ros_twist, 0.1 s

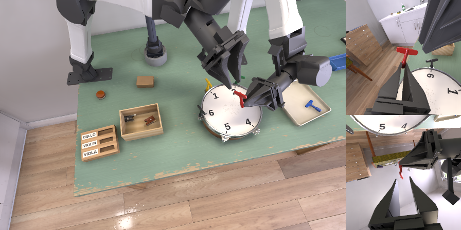R 331 211 224, 77 51 -38, -52 85 8, 29. L 373 246 182, 56 -79 -25, -78 -40 -48, 9. Camera 596 39 612, -44 1 -90, 11 99 -4

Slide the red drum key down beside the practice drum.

right_twist: {linear: {x: 0.003, y: -0.001, z: -0.003}, angular: {x: 0.00, y: 0.00, z: 0.00}}
right_gripper: {position: 0.026}
left_twist: {linear: {x: 0.001, y: 0.001, z: 0.003}, angular: {x: -0.03, y: -0.03, z: 0.00}}
left_gripper: {position: 0.000}
